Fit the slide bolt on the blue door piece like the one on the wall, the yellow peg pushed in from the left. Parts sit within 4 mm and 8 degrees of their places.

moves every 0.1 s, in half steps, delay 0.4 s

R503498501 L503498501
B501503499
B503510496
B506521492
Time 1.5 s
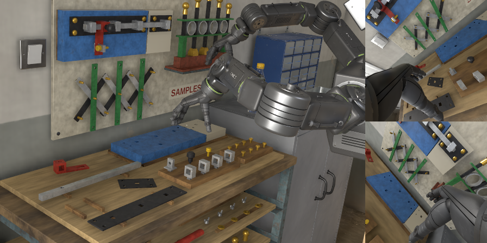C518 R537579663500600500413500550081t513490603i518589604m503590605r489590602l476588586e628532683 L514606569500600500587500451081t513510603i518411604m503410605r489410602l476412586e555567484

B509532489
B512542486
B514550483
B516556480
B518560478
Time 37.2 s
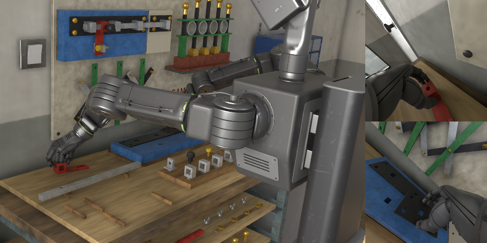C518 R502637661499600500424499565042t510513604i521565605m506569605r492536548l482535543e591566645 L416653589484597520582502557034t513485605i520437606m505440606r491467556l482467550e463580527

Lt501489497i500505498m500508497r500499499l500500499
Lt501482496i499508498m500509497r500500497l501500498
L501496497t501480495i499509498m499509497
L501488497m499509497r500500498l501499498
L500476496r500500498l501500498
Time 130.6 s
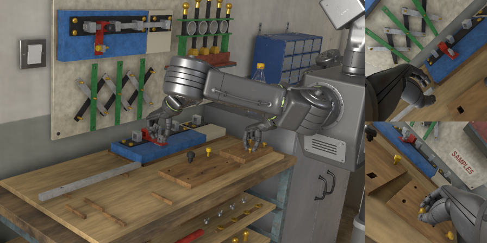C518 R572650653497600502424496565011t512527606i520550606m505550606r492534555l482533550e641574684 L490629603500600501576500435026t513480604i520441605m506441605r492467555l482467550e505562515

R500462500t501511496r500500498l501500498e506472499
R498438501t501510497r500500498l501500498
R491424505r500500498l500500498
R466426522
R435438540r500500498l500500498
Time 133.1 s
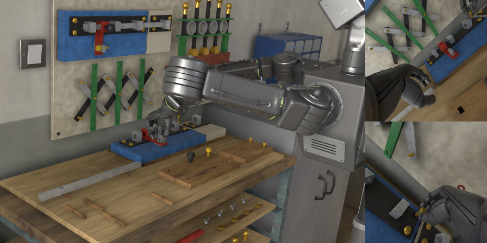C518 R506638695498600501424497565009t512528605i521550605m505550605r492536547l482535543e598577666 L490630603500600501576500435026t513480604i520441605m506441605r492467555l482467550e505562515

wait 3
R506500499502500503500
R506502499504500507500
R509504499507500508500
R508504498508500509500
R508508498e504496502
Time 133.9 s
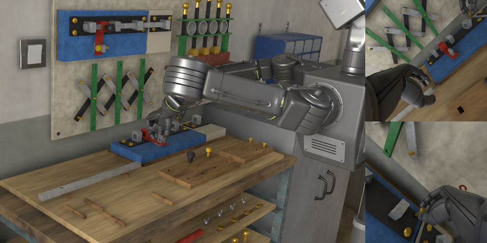C518 R505639695497600502424497565009t512528605i521550605m505550605r492536547l482535543e597578665 L490630603500600501576500435026t513480604i520441605m506441605r492467555l482467550e505562515

R506512499
R505518497
R503524498
R503528498
R504530500
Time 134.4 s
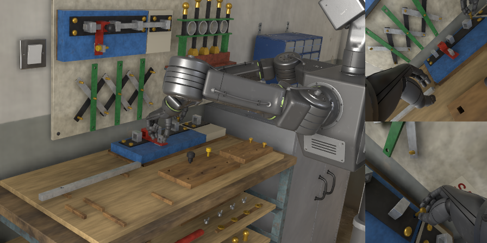C518 R506640695493600506424491564009t512528605i521550605m505550605r492536547l482535543e599577667 L490630603500600501576500435026t513480604i520441605m506441605r492467555l482467550e505562515

R504524500t502510497i498493498
hold
hold
R503500498
hold
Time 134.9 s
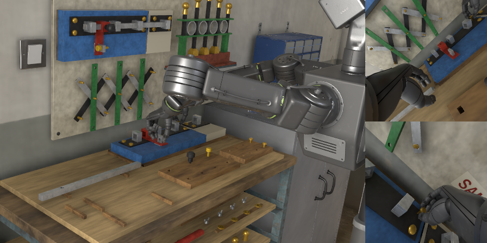C518 R506645695492600506424490564009t512528605i521550605m505550605r492536547l482535543e599579666 L490630603500600501576500435026t513480604i520441605m506441605r492467555l482467550e505561515

hold
Rt501505499i499497499m500498499
R503502498t501500500i500499500m500499500
Rt500499500i500501500m500501500
R503498498t500498500i500501500m500502500
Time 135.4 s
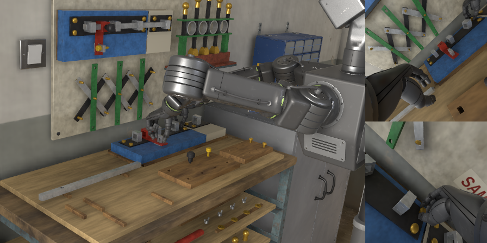C518 R506646695492600506424490564009t513528605i520550606m505550605r492536547l482535543e598580666 L490630603500600501576500435026t513480604i520441605m506441605r492467555l482467550e505561515

R506480499t500497500i500502500m500502500
R517458497t500496500i500502500m500503500
R551450492t500492500i500508500m500508500r500500502l500500502
R589454483499500498500t500488500i500512500m500512500r500499503l500499503e584438553
R624470475i500509499r500498504l501498505e607438561
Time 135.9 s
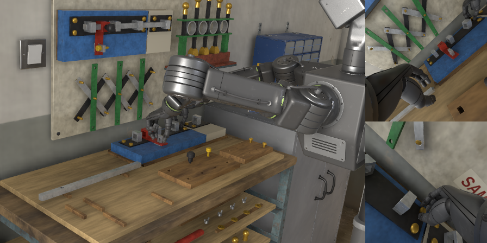C518 R506646695492600506424490564011t513528605i520552606m505552606r492536547l482535543e598580666 L490630603500600501576500435026t513480604i520441605m506441605r492467555l482467550e505561515

R645482472496500498500r500499505l500499503e625448560
R653492469495500496500t500498500l500500503e628464553
R657498467r500500503l500500502e632472544
R657500467495500496500
R657500467495500496500l500500501
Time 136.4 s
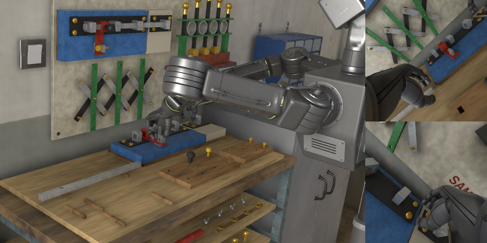C518 R516639693492600507424490564035t513516605i520563606m505563606r492534550l482533546e609572673 L490630603500600501576500435026t513480604i520441605m506441605r492467555l482467550e505562515

R656498466495500496500r500500501e644514521
R656500466497500495500e648524512
R650506469497500495500l501500501
R640516470497500495500e637542493
R605530478
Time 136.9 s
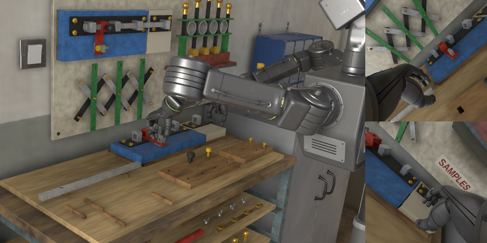C518 R545639688494600505424492565038t513514605i520564605m505565606r492534555l482533549e635566682 L490630603500600501576500435026t513480604i520441605m506441605r492467555l482467550e505562515

R569542483
R535536493
R516524495
hold
hold
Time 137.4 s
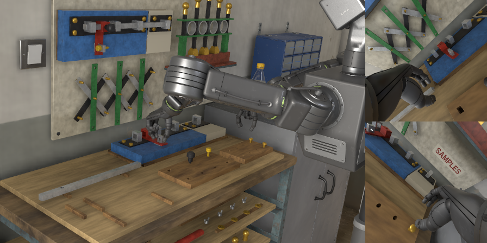C518 R572640682496600503424495565038t513514605i520564605m505565606r492534555l482533550e661572682 L490629603500600501576500435026t513480604i520441605m506441605r492467555l482467550e505562515

hold
hold
hold
hold
hold
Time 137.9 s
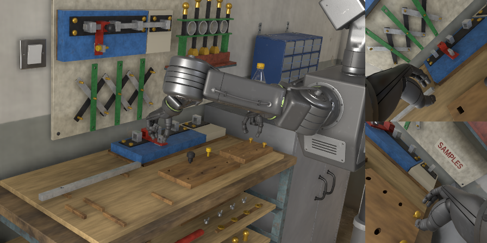C518 R576645681497600503424496565038t513514605i520564605m505565606r492534555l482533550e665575682 L490630603500600501576500435026t513480604i520441605m506441605r492467555l482467550e505562515

hold
hold
R499498498
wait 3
R502510499t500503500i500498500m500497500
R501520497t500505500i500495500m500494500
R501528497t500505500
R499528498t500505500i500496501m500494500
R499522498t500505500i500496501m500494500
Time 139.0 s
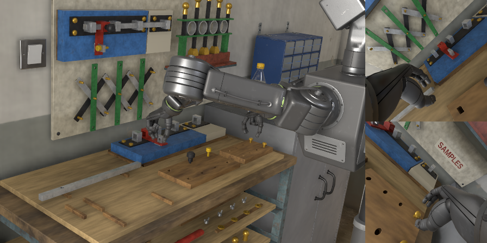C518 R576645681497600502424496565038t513514605i520564605m505565606r492534555l482533550e665575682 L490630603500600501576500435026t513480604i520441605m506441605r492467555l482467550e505562515

Rt500505500i500495500m500494500
R502504499t500505500i500493500m500494500
Rt500505500i500493500m500494500
Rt500505500i500493500m500494500
Rt500505499i500493499m500494499
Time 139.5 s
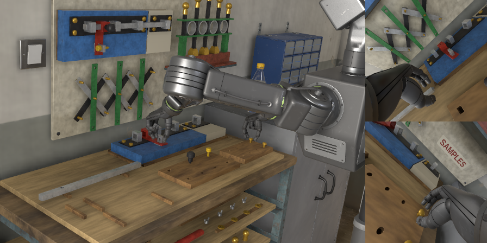C518 R576650681497600502424496565024t513520605i520558606m505556606r492534555l482533550e663577682 L490630603500600501576500435026t513480604i520441605m506441605r492467555l482467550e505562515

Rt500500499i499493499m500499499
Rt500504499i499497499m500497499
R501496497t500510498i499498499m500496498r500500499l500500499
R501482497t501512497i499498499m500495498r500500497l500500498
R501462497t501510498m500496498
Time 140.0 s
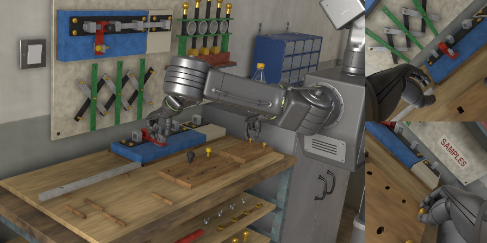C518 R576650681497600502424496565010t513526605i521548606m505549606r492534555l482533550e663577682 L490629603500600501576500435026t513480604i520441605m506441605r492467555l482467550e505562515

R502440499l500500498
R498422501i499496499m499495498r500500498l500500498
R491404508r500500498e511462496
R476396518r500500498l500500498
R449414539r499500498
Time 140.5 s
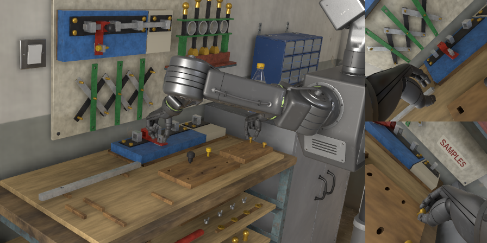C518 R576649681497600502424496565009t513526605i520548606m506549606r492534553l482533548e663577682 L490630603500600501576500435026t513480604i520441605m506441605r492467555l482467550e505562515

R421442559l500501498
R402470575t500509497r500501499
R393488583i499495498r500501499e391480507
R389496587500500500500t500510497m500494498r500501499l500501499
R389498587t501511497r500501498
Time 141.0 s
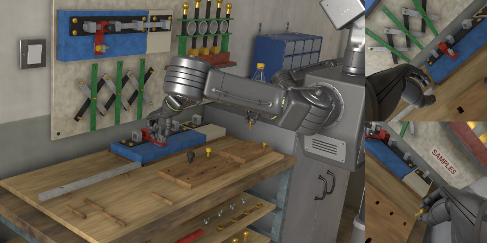C518 R573632684497600502424496565009t513526605i520548606m505549606r492534550l482533546e665570682 L490629603500600501576500435026t513480604i520441605m506441605r492467555l482467550e505562515

R389498587m500494497l500501499
R390502586r500501499
R402522578e383528482
R419544563e397536478
R446558543
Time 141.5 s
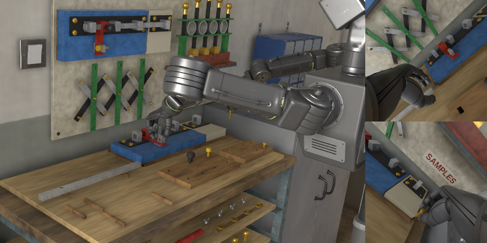C518 R553629699498600501424498565009t513526605i520547606m505548606r492535548l482535544e646567683 L490630603500600501576500435026t513480604i520441605m506441605r492467555l482467550e505562515

R472558523
R489544509
R499526503
hold
R502504499501500502500
